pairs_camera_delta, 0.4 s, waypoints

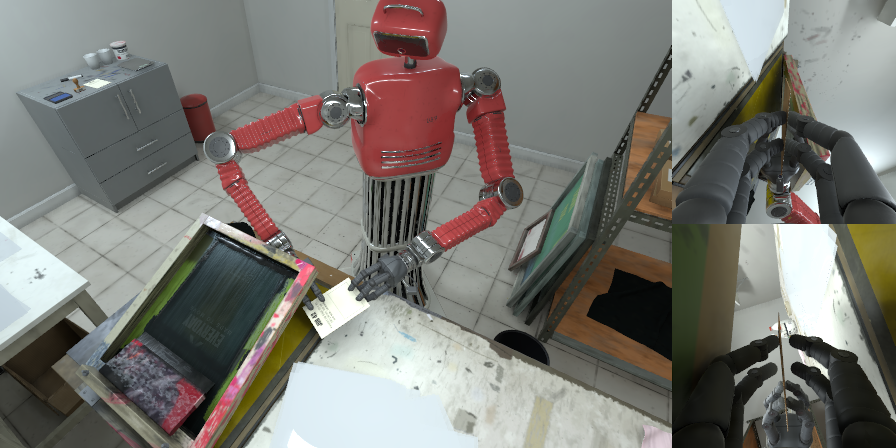R -51 213 997, 53 64 -56, 20 54 81, 10, tips 18 -12 146, 18 14 147, -18 15 147, -18 -16 147. L 56 184 992, -84 50 -20, -15 -57 -81, 0, tips 18 8 145, 18 -3 146, -18 -5 146, -18 6 146. Camera 946, -5 -73 -68

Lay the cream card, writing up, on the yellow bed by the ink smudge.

R: position x=+1 y=+0 z=-2 rotation rx=+0.4 ry=-0.5 rz=+0.1 grip=-10 thumb thumb_x=+0 thumb_y=+7 thumb_z=+0 index index_x=+0 index_y=-9 index_z=+0 middle middle_x=+0 middle_y=-8 middle_z=+0 ring ring_x=+0 ring_y=+8 ring_z=+0 | L: position x=-3 y=+3 z=+0 rotation rx=+0.1 ry=-0.1 rz=-0.1 thumb thumb_x=+0 thumb_y=-18 thumb_z=-9 index index_x=+0 index_y=+25 index_z=-15 middle middle_x=+0 middle_y=+28 middle_z=-17 ring ring_x=+0 ring_y=-29 ring_z=-18
